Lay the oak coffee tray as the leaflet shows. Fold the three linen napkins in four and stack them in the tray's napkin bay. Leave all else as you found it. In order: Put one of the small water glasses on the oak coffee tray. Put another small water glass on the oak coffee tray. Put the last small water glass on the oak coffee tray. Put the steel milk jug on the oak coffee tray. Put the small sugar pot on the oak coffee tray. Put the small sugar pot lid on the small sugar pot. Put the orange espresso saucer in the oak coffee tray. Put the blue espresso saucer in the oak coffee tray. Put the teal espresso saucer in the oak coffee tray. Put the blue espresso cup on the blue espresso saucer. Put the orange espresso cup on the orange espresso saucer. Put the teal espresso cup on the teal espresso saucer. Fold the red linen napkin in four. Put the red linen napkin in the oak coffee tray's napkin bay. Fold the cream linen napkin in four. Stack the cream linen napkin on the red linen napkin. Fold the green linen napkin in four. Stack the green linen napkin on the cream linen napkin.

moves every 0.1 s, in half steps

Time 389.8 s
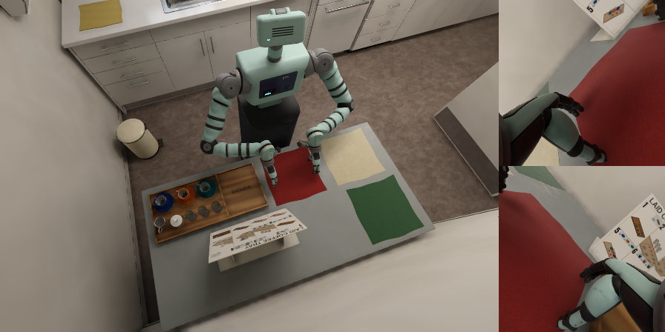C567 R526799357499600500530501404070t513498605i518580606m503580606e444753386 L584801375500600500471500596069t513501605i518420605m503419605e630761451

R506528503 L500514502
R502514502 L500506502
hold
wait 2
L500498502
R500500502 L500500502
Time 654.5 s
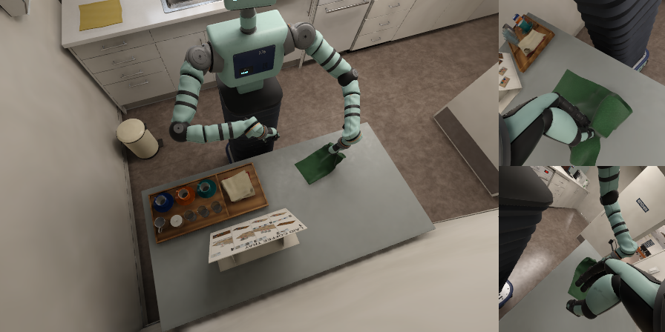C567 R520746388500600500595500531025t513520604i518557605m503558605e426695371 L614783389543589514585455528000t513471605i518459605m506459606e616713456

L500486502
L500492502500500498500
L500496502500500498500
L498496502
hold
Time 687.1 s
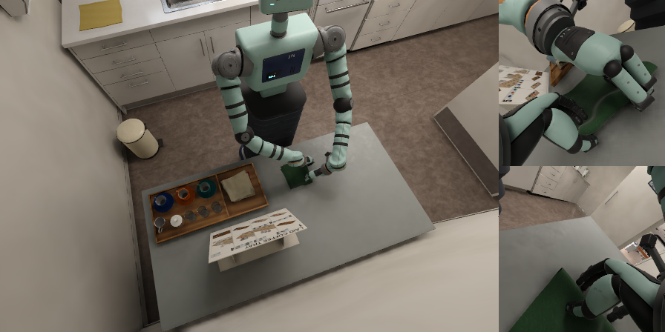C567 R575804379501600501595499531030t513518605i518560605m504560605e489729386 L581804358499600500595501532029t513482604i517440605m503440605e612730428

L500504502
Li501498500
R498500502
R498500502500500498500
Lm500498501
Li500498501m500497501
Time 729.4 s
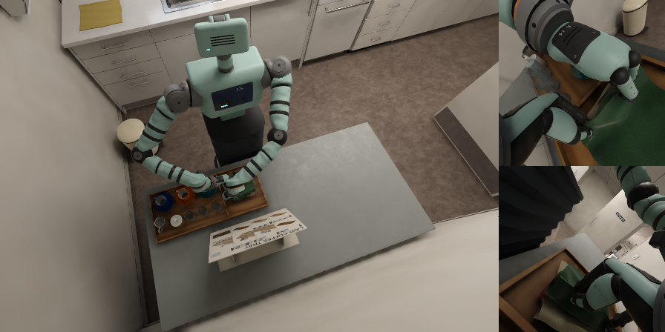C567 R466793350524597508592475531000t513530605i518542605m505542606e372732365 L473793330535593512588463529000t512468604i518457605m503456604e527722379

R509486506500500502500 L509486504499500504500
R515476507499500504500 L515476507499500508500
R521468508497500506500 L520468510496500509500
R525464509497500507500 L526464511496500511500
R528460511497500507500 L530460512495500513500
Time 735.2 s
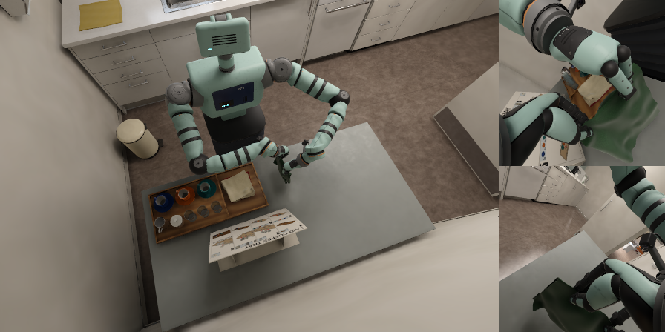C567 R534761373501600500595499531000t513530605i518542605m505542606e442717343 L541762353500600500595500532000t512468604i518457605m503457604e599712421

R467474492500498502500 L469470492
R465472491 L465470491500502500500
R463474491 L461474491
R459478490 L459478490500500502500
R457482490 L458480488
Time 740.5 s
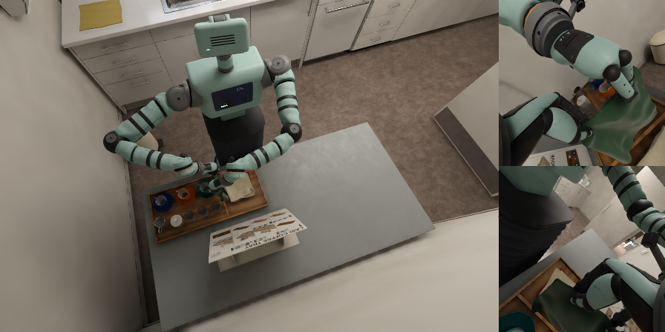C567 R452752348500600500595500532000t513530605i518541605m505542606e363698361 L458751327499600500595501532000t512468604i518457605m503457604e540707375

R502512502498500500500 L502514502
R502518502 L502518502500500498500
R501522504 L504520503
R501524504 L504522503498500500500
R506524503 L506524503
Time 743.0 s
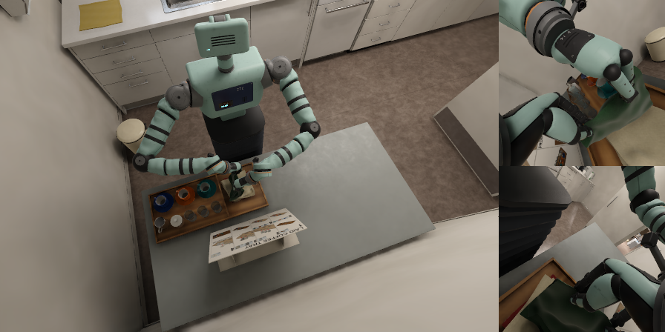C567 R477767354495600497595505531000t513530605i518541605m505542606e386716347 L484767333493600498595507532000t512468604i518457605m503457604e565721387

R520516510499500506500 L520514510497500507500
R519518510497500506500 L519516510499500508500
R517518507497500506500 L519518508499500508500
R517518507497500506500 L519520508497500507500
R517520509497500506500 L517520507497500507500
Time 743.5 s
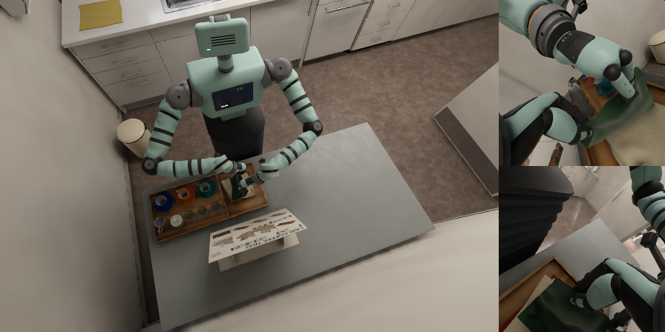C567 R482773356489599496594511531000t513530605i518541605m505542606e394719345 L489772335486599495594515531000t512468604i518456606m503457604e569727393

R515522507499500506500 L515520509497500507500
R511522506499500506500 L513522507497500507500
R511522506497500506500 L511522506499500508500
R511522504497500506500 L511522506499500508500
R511522506497500506500 L511522506497500507500
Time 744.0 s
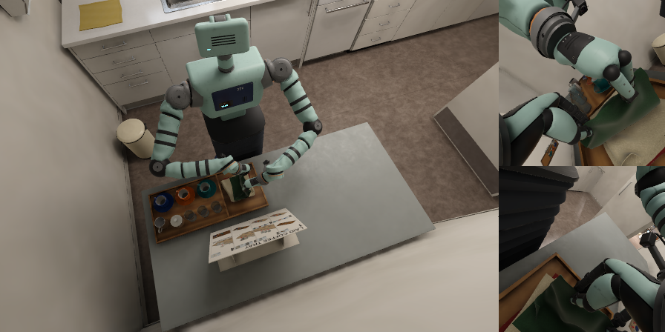C567 R486780357484598494593517531000t513530605i518541605m505542606e400723344 L492779336479597493592522531000t512468604i518456606m503457604e571734399

R509522506497500506500 L511524506497500506500
R509524506497500504500 L511524506497500506500
R509524506499500504500 L509522506497500507500
R507524505499500504500 L509522506497500506500
R507524505497500504500 L509524506499500504500
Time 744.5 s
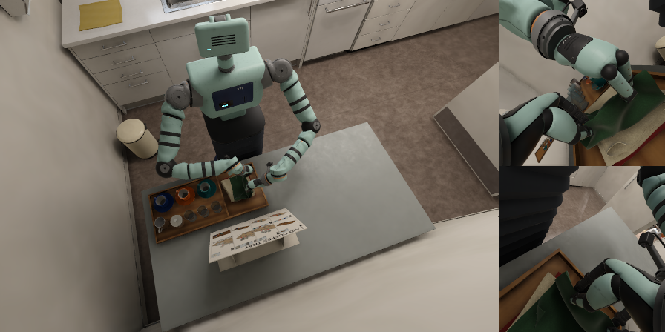C567 R488788358479598493593522531000t513530605i518541605m505542606e405727345 L495786337473596490591529530000t512468604i518456606m503457604e571740404

R507524505497500504500 L507524505499500506500
R507524503 L507524505497500506500
R507520503500500502500 L507520503497500504500
R506514503497500504500 L506516503
R504510503 L504512503500500502500
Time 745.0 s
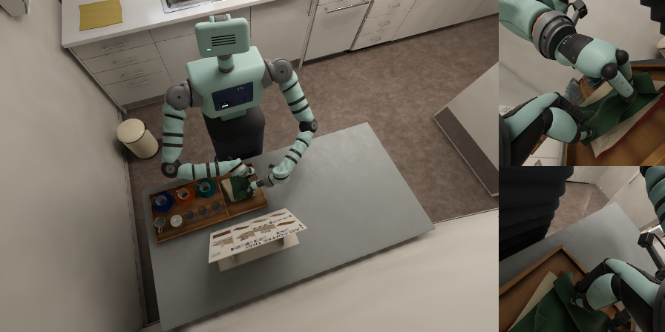C567 R490794358476597491592525530000t513530605i518541605m505542606e409730346 L497793338469595489590533529000t512468604i518456606m503457604e569745408

R502508502 L504506503
hold
hold
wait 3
R498498502 L500498502
L500498502500500502500
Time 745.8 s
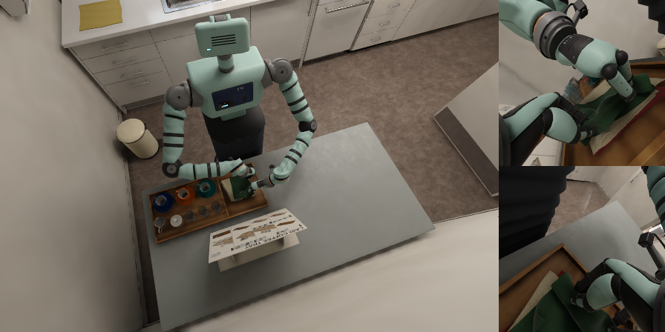C567 R490795358476597491592526530000t513530605i518541605m505542606e410731346 L498794338468594489590533529000t512468604i518456606m503457604e569746408

hold
hold
R496492501 L498492502500500498500
R494484501502500498500 L494486501501500496500
R492478499 L490480500501500494500e505480483
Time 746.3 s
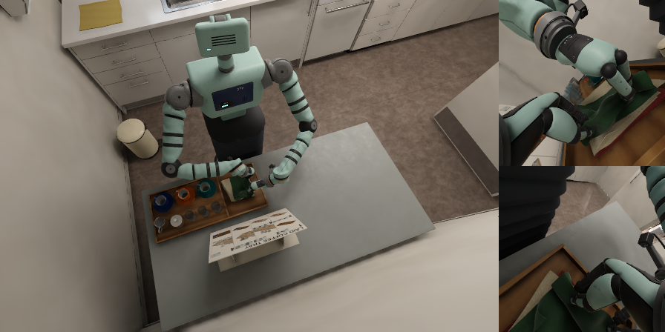C567 R490794358477597492592525531000t513530605i518541605m505542606e409730346 L497793338469594490590533530000t512468604i518456606m503457604e569745408

R488474498501500496500 L486474497501500494500e506474479
R486468499501500494500 L484468497503498494500e504474476
R484464497503500494500 L484466497503498493500
R486464497503500494500 L482466497503500493500
R486464497503500494500 L480466496503502493500
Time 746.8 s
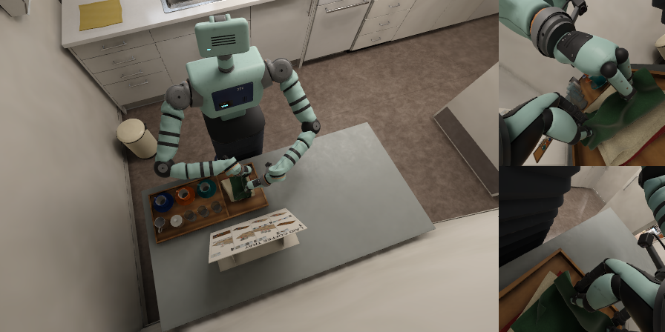C567 R486786357481598493593520531000t513530605i518541605m505542606e402726345 L493785337475597492591526531000t512468604i518456606m503457604e571738401

R482466497503500496500 L480464496501500492500
R480468496503500496500 L480466496501500492500
R482466497503500494500 L480466496503500493500
R482466497503500494500e471488505 L480466496503500493500
R480468496501500494500 L480468496501500492500
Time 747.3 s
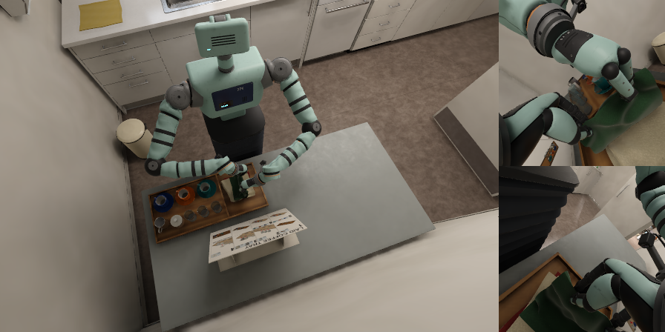C567 R482777356486599496594514531000t513530605i518541605m505542606e395721345 L488777335483598494593518532000t512468604i518456606m503457604e569730394

R481468494501500494500 L480468496501500492500
R481468494503500494500 L480468496503500493500
R480468496503500494500 L480468496503500493500
R478468496501500494500 L480468496502500490500
R478468496501500494500 L478468496502500490500
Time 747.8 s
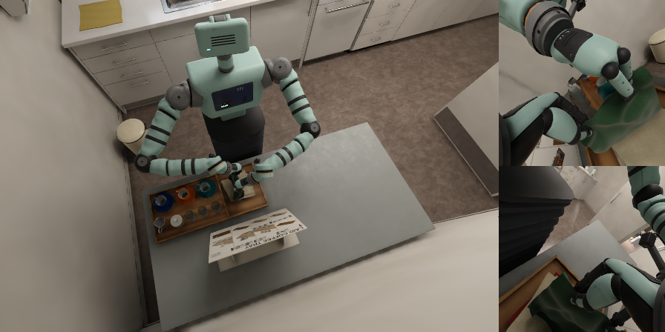C567 R476769354492600498595508531000t513530605i518541605m505542606e386715347 L483769333491600497594509532000t512468604i518456606m503457604e564722387

R478470496503500494500 L478468496503500493500
R478470496503500493500 L478468496503500493500
R478470496503500494500 L478470498501500492500
R478472496501500496500 L478472498501500492500
R476474497501500496500 L476474496
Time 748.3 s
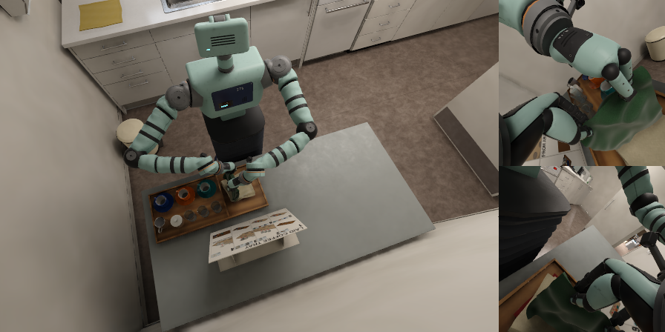C567 R470761352498600499595502531000t513530605i518541605m505542606e378710350 L476761332499600500595501532000t512468604i518456606m503457604e558714381

R474476497 L474476495500500498500
R472478495 L472478495
R472480495 L470480496
R470484496 L470482496
R471486494 L471486494
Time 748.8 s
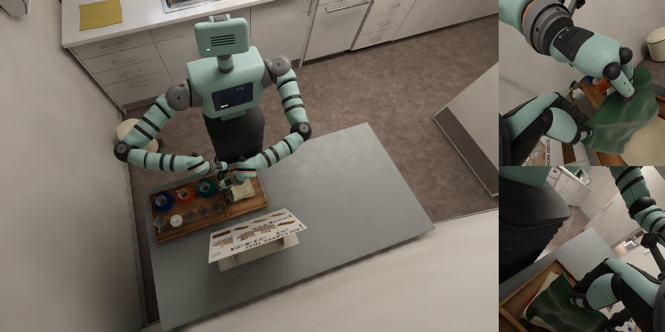C567 R462756350499600500595501531000t513530605i518541605m505542606e370704354 L468756330500600500595500532000t512468604i518456606m503457604e550710378

R469492494 L469492494
R469496494500500500500 L470496496
R472498497 L474498497
R478500498 L478500498
R484500499 L484500499
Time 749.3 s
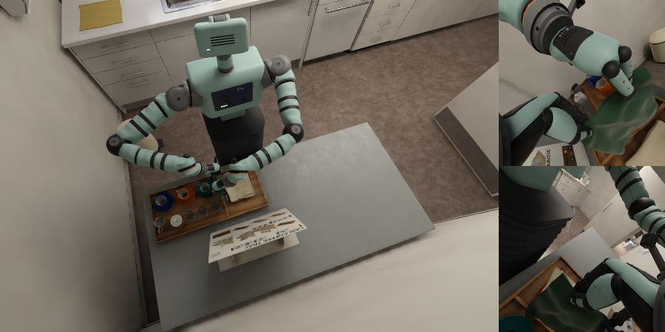C567 R453756348500600500595500531000t513530605i518541605m505542606e364700360 L460756328500600500595500532000t512468604i518456606m503457604e542710376

R490498500 L490498500
R494498499 L496496501
L500496502
hold
hold
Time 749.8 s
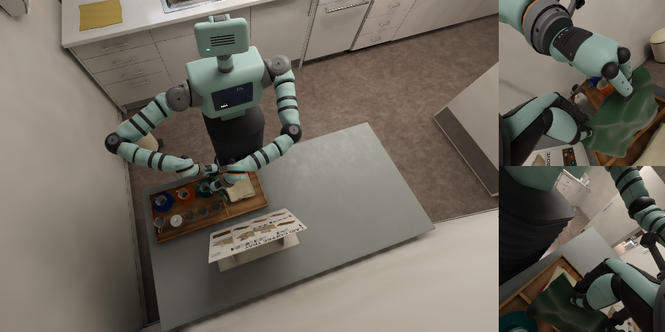C567 R452756347499600500595501531000t513530605i518541605m505542606e363700361 L458756327500600500595500532000t512468604i518456606m503457604e540710376

hold
hold
R503496505
L503496505
hold
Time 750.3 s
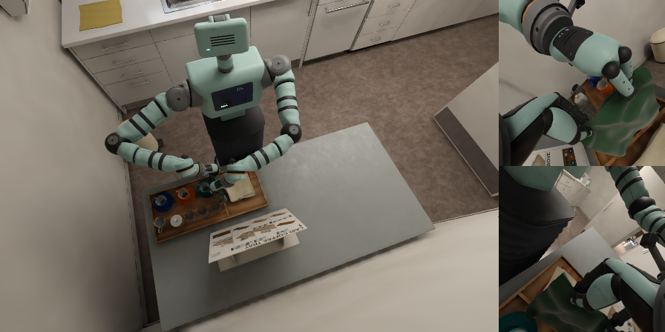C567 R452756348499600500595501531000t513530605i518541605m505542606e363700361 L459756327500600500595500532000t512468604i518456606m503457604e541710376

hold
hold
hold
hold
hold
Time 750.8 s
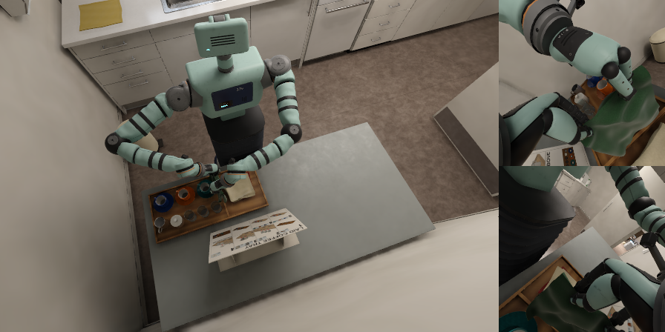C567 R452756348499600500595501531000t513530605i518541605m505542606e363700361 L459756327500600500595500532000t512468604i518456606m503457604e541710376

hold
hold
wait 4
R505500505500500498500 L505500505
R509504506 L509504506500502498500
R511508506 L511508504
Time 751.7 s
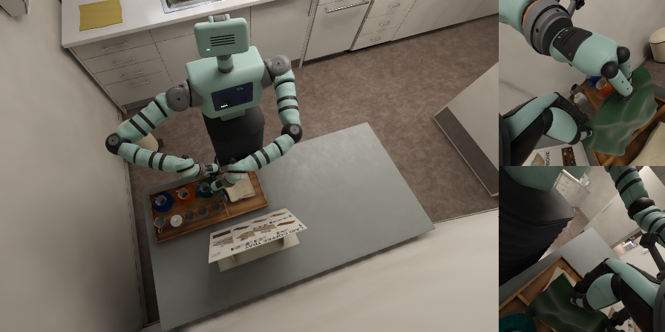C567 R453756348500600500595500531000t513530605i518541605m505542606e363701360 L460757328500600500595500532000t512468604i518456606m503457604e541710376

R511510506 L511510504
R509516506 L509514506
R507520503 L507518503
R509516504 L509516504
R513512505 L513512505
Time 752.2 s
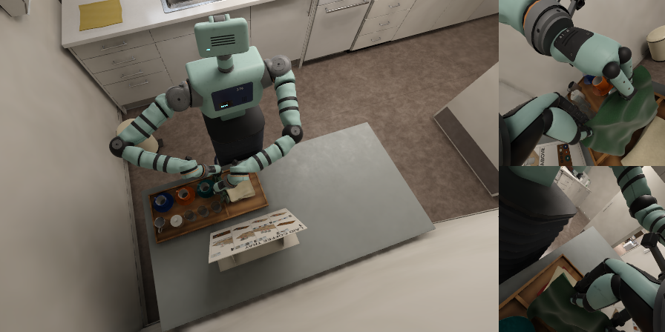C567 R455762349500600501595500531000t513530605i518541605m505542606e365705359 L462762328501600500595499531000t512468604i518456606m503457604e543713377

R519506506 L519508506
R525502507 L523502506
R527502507 L525500507
R525502507 L525500507
R525500507 L525502509
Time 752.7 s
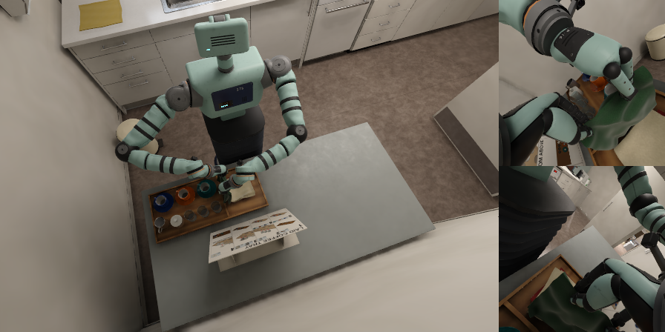C567 R461764350500600500595500531000t513530605i518541605m505542606e370708355 L468763329501600500595499531000t512468604i518456606m503457604e548714378

R525500509 L525502509
R525504509 L523502508
R522506510 L523504508500500502500
R523508508498500502500 L523508508
R523508508 L523510508500500502500
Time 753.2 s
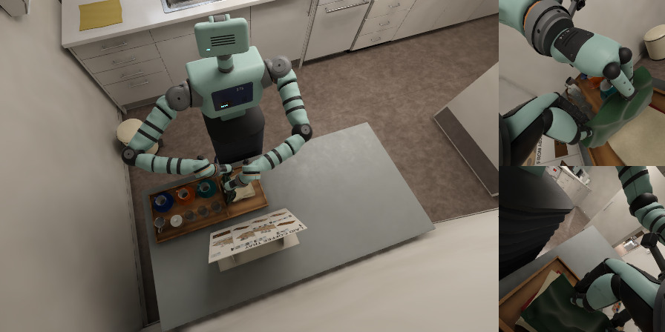C567 R467766351499600500595501531000t513530605i518541605m505542606e375712352 L474766330500600500595500531000t512468604i518456606m503457604e554716381

R523510508 L523510508499500504500
R521512508500500502500 L521510508499500504500
R520512510497500504500 L521512508499500504500
R520512510497500504500 L520514510497500504500
R519512510499500504500 L520512510497500504500
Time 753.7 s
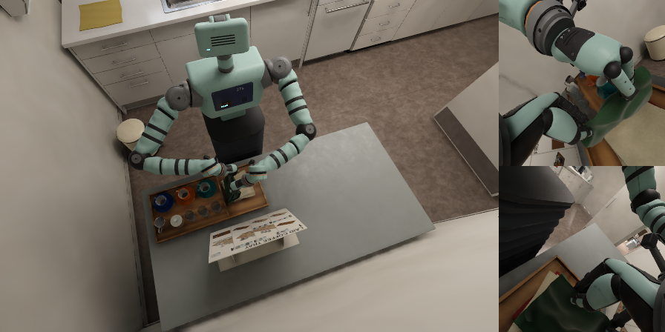C567 R473770353497600499595503532000t513530605i518541605m505542606e381716349 L480770332496600498595504531000t512468604i518456606m503457604e560720384

R519512510499500504500 L519512510499500506500
R520514510497500504500 L519514508499500506500
R521514508497500504500 L519514508499500506500
R519514508497500506500 L519514510497500506500
R517514509497500506500 L519514510497500506500
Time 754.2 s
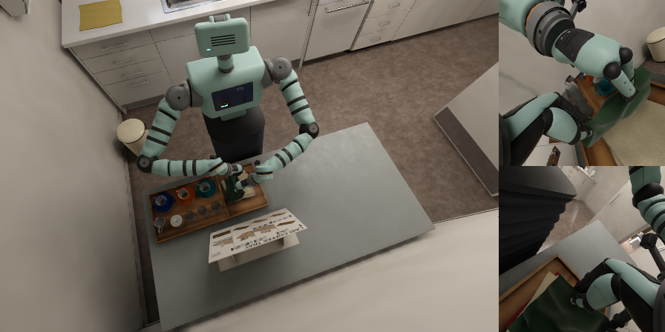C567 R478774354493600497595508532000t513530605i518541605m505542606e388720347 L484774334491600497594510531000t512468604i518456606m503457604e565725389

R519514510499500504500 L519514508499500506500
R519514510499500504500 L517514507499500508500
R517516507497500506500 L519516510497500507500
R517514507497500506500 L519514510497500506500
R519514510497500506500 L517514507497500506500
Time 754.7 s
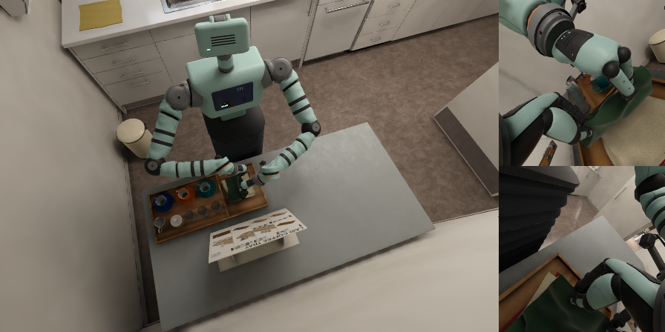C567 R483779356488599496594513531000t513530605i518541605m505542606e395723346 L489779335484599494594517531000t512468604i518456606m503457604e569731395

R517516507497500506500 L517516507499500508500
R517516507499500504500 L517516507499500508500
R517516509499500504500 L517516507497500507500
R515516509497500506500 L515516509497500506500
R515516507497500506500 L515516509497500506500
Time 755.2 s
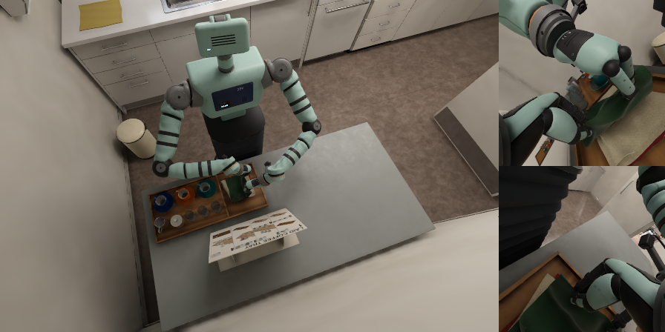C567 R487785358483598494593518531000t513530605i518541605m505542606e402726345 L494784337478597492592523530000t512468604i518456606m503457604e571736400

R517516507497500504500 L515516507499500506500
R515516507497500504500 L515518507499500506500
R513518507499500504500 L515518507497500506500
R513518507499500504500 L515516507497500506500
R511518506497500504500 L513518507499500506500
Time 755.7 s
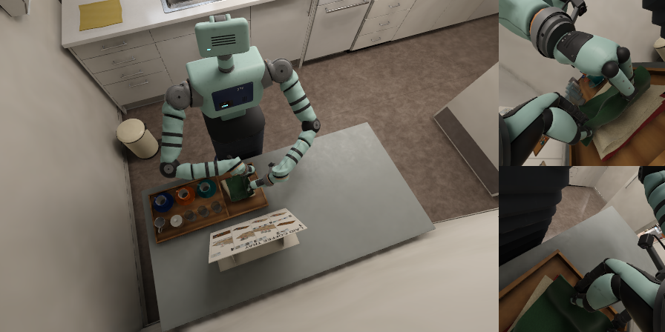C567 R491790359479597493592522531000t513530605i518541605m505542606e409729345 L498789338472596491591529530000t512468604i518456606m503457604e572741406

R511518506497500504500 L513518507499498506500
R509516506 L511514506497498504500
R507514505500500502500 L507512505497500504500
R503510505 L506508503
R504506503 L504504503
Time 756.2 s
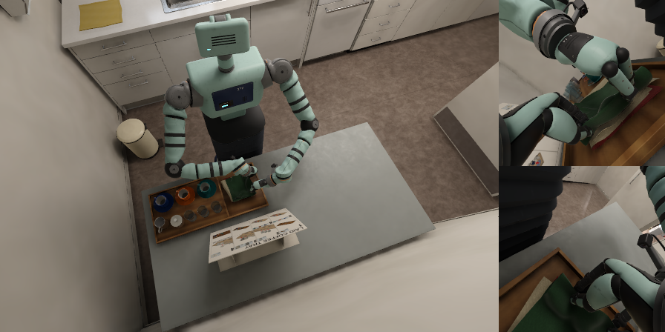C567 R494795360476597492592525531000t513530605i518541605m505542606e412732346 L500794339468594489589533530000t512468604i518456606m503457604e571745410

L501502504
hold
hold
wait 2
R498498502 L498498500
R496498501 L496498499
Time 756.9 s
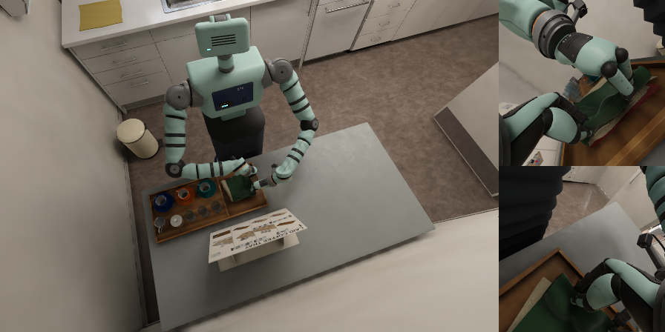C567 R494796360476597492592525531000t513530605i518541605m505542606e413732346 L501795339468594489589533530000t512468604i518456606m503457604e571745410

hold
hold
hold
R504496503498500502500t503526488i498485492m499491494 L502496502500500502500t503476489i498516493m500504498
R507496503497500504500t502513495i499499499m499501498 L504496503t502490495i499504497m500497500
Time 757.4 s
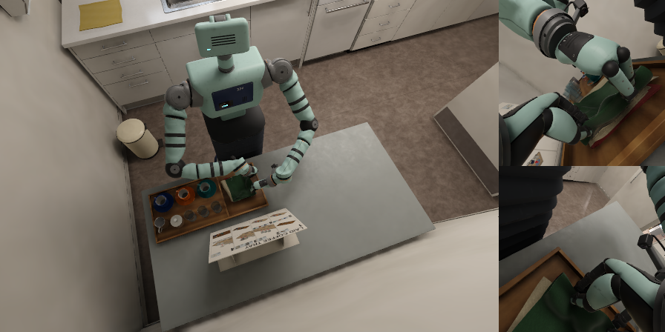C567 R494796360476597491592526530000t512530605i518542605m503542606e413732346 L501794339468594489589534530000t512468604i518456606m503457604e571746410

R507496503t500496499i500512500m499513499 L505496505500500502500t501506499i500490499m500488501
R507496505t501490500i500516501m500516500 L505496505t500512500i500485500m500486501
R507496505500500498500t500487500i500517499m501515499 L506496503500500498500t500515501i500484500m500486501
R507496503501500496500i500510499m501509500 L506494503501500496500t500511501i500490500m500493500
R506496503501500494500t500496500i500503499m501503500 L506494503503500494500t500504500i500497500m500498500e510484492
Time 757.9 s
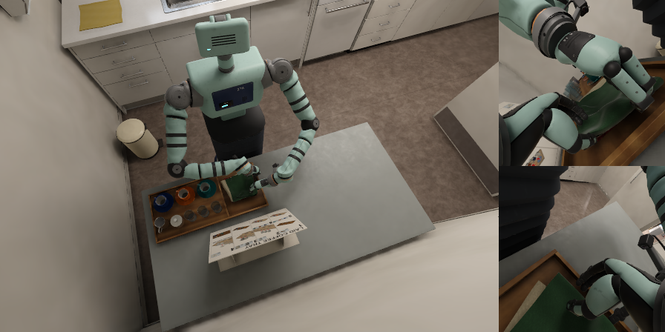C567 R496795361477597492592525531028t513519604i518560605m504559605e415732346 L502794339469594490590533530027t513480604i518441605m503441605e572745410

R506496503501500494500 L505496505503500493500
R506494503503500493500t500501500 L505494505502500488500
R503492505504500491500 L506492503505500487500i500501500
R501488504502500490500 L502486502505500487500
R500482502502500490500 L498480502504500489500
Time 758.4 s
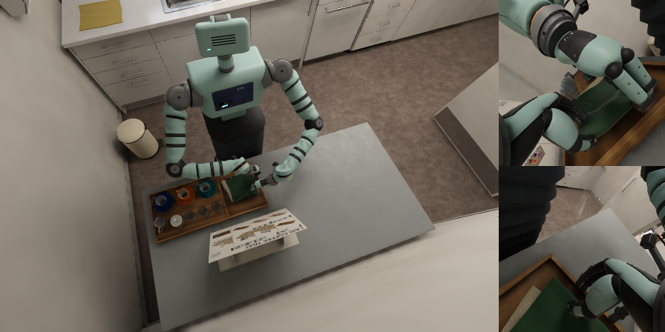C567 R498793361484599494594517531027t513520604i518559605m504559605e413734347 L504792340480598493593522531026t513480604i518441605m503441605e575739407

R500478502504500491500 L498476502504502489500
R498478502504500491500 L498476502504502489500
R500484502 L500484502503500493500
hold
hold
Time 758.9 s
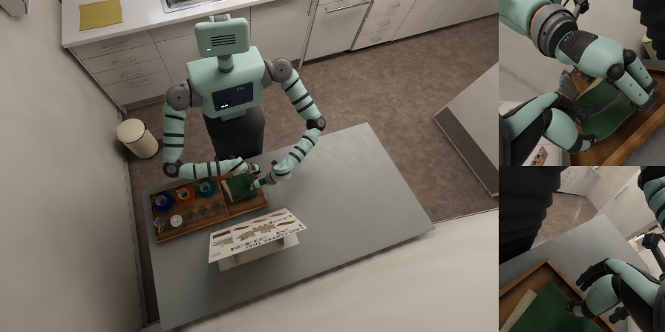C567 R498790361490599496594511531027t513520604i518559605m504559605e410733347 L504789340486599496594515531026t513480604i518441605m503441605e576734403

L500498502
R498496502t500502500i500499500m500497500 Lt500504500i500496500m500496500
R496490501500502498500t500504500i500496500m500495500 L498492502500500498500t500507500i500493500m500493500
R492482500501504496500 L496484501501500496500
R488476500503508494500t500503500i500496500m500495500 L494476499501500494500
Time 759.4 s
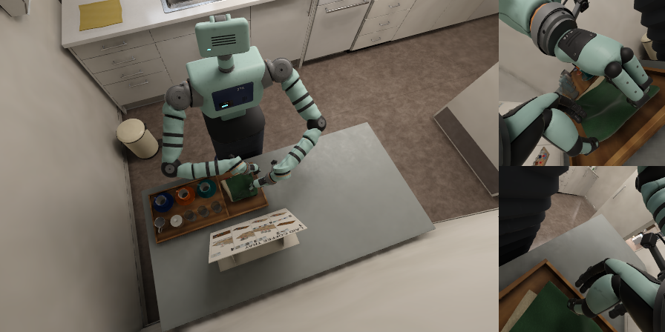C567 R497788361491600497595509529019t513523604i518556605m504555605e408732347 L504787340488599496594513531038t512486604i518435605m503435605e576733402

R486472497503512493500t500503500i500496500m500495500 L492472499501500494500
R483474495501514494500t500503500i500496500m500495500 L490468498501500494500
R481480494501516496500t500503500i500496500m499495500 L488468498501500494500
R481488494501518496500t500503500i500496500m499495500 L485472495501500494500
R479494494501518496500t500503500i500496500m500495500 L479476494501500494500
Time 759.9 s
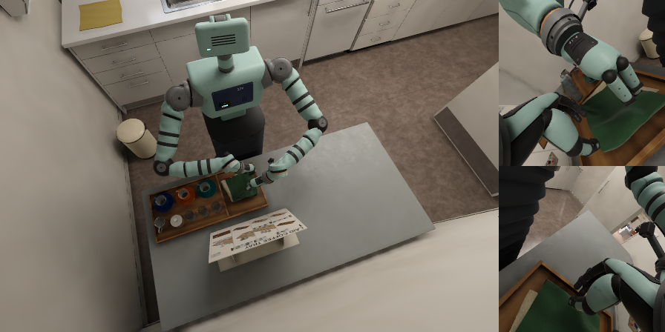C567 R492783359496600499599504514009t513527604i518550605m503547605e400731348 L501780338494600498595507532040t512487604i518434605m503435605e576727398

R479496494500518498500t500503500i500496500m500495500 L473480493
R479498494500518498500t500504500i500496500m500495500 L471484490501500496500
R479498492500518498500i500496500 L469486490
R479498494500518498500t500504500i500496500 L470486488500500498500
R479498492498518498500t500504500i500495500 L469488490501500496500
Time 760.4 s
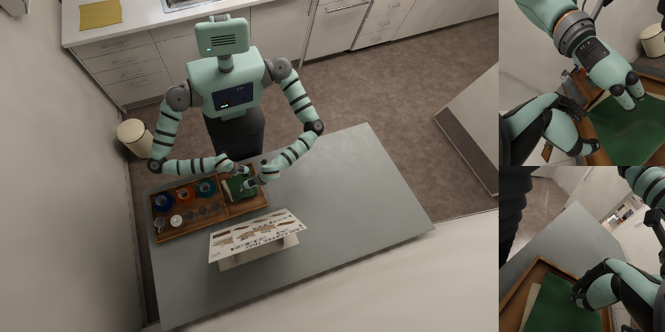C567 R486783357498600500600502497000t513532604i518545605m503542605e392732352 L493776335497600499595503532040t512487604i518434605m503435605e569724391

R481498494498518498500t500504500 L469488490
R479498494500518500500t499504500 L469488490500500498500
R481498492500518500500t500502499i500497499m500499499 L469486490500500498500
R483498493500516498500t501511496i499491497m501496498 L473488491500500498500
R486498497498512498500t502513495i499490496 L479490494500500498500
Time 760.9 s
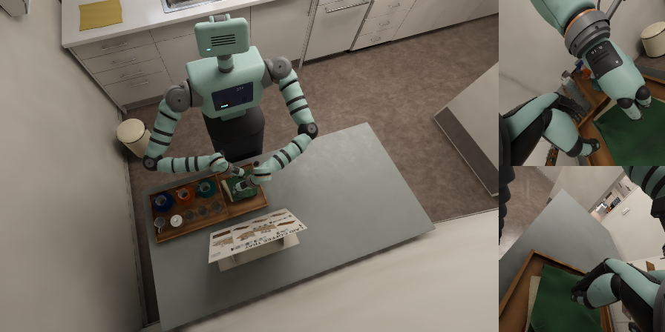C567 R481783354500600501598500481000t513535604i518542605m504540605e386733355 L484774332499600500595501532040t512487604i518434605m503435605e562722386

R490496498498508500500t500504499i499496499m500499500 L484492497
R494496499500506500500i499497499 L491492496
R498498502500504500500 L494494499
Rt501503499i500497499
hold
hold
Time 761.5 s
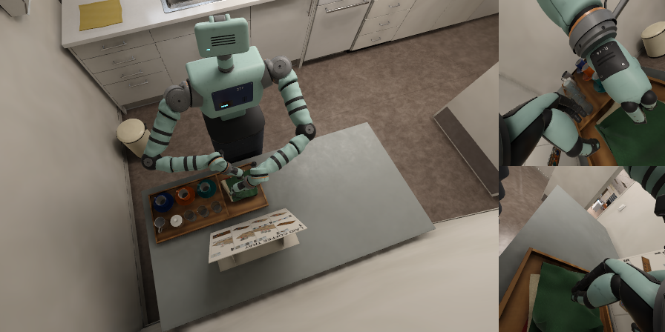C567 R480783354500600500597500477000t512534604i518542605m503541605e384734357 L482773331500600500595500532040t512487604i518434605m503435605e559721384

Ri500498499
Rt500503499
R504498503 L504498503
Rt500503499
hold
L501496504
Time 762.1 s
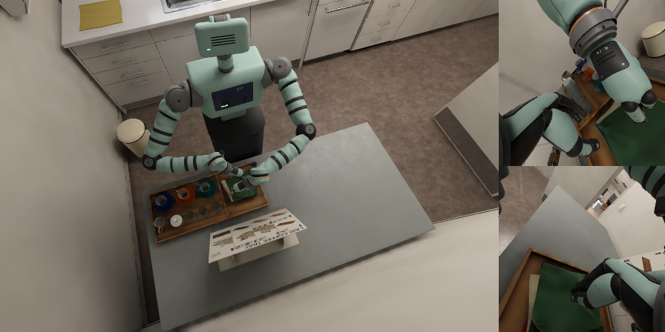C567 R480783354500600500597500477000t512534604i518540605m503540605e384734357 L483773331500600500595500532040t512487604i518434605m503435605e559721384

Rt501503499
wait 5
Ri500501500
hold
hold
hold
hold
R500500502 L502500502500500498500t500501500i500499500m500499500
R500504502500502500500t500503498 L503504505t500507500i500493500m500493500
R500510502500504500500 L505506505t500512500i500488500m500488500
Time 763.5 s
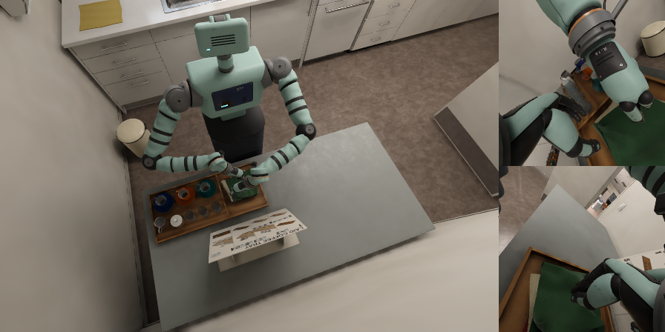C567 R480784354500600500597500476000t512533604i518540605m503540605e384734357 L483774331501600500595499532046t512490604i518431605m503431605e559721384

R500512502500504500500 L505508507t500517500i500484500m500483500
R498514502500504500500 L507512507t500518499i500485499m500482500
R498518502500504500500i501501500 L507514507t500514499i500490499m500487500
R498518502500504500500 L507514507i500493499
R498518502498506500500 L507514507
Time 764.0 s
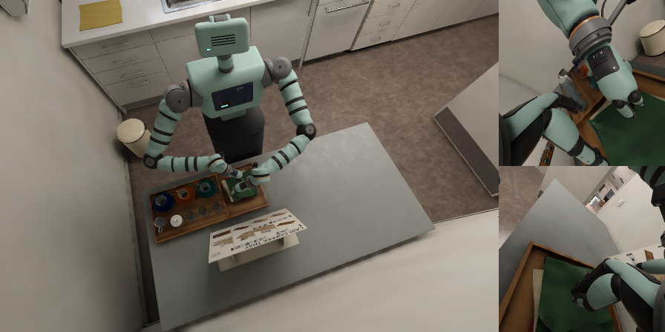C567 R479790353500600500596500472000t512533603i519540605m503540605e383737360 L484778333501600500595499532081t512511603i518412604m503411605e560724386

R498518502498506500500i500501500 L507514507
R498518502500504500500 L507514507
R498516502500504500500 L507514507
R495516503500506500500 L507514507
R493514503500508500500 L507514507
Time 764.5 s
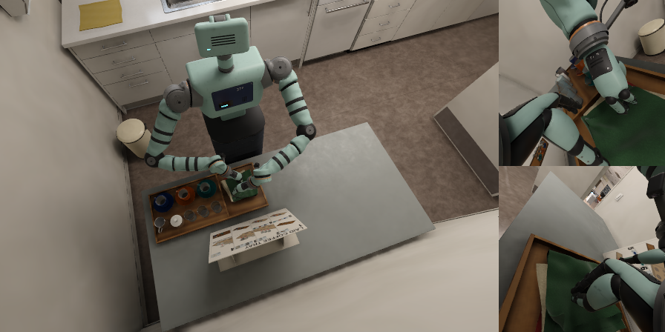C567 R478795353500600500594500467000t512533603i518540605m503540605e383741363 L486783334500600500595500532081t512511603i518411604m503411605e561726388

R493512505500508500500 L505514507
R489508506 L503514507
R486504508498504500500 L503514507
R484502511 L503514505
R482500511 L504514503
